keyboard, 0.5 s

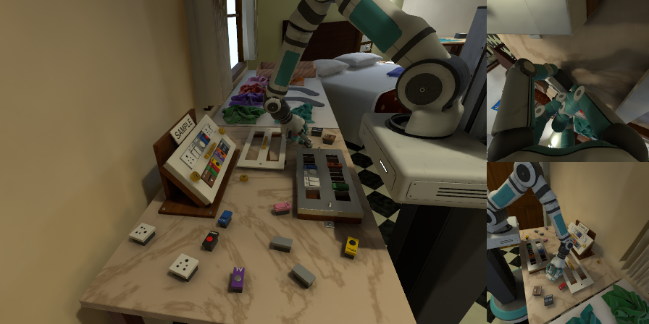R 242 489 982, 58 79 20, -33 0 95, 33, tips 0 -40 147, -20 7 91, 8 12 147, -11 16 149, 14 4 117. Base. Camera 1294, -2 51 86, 100 5 0

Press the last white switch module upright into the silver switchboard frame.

> a1 f10 x16
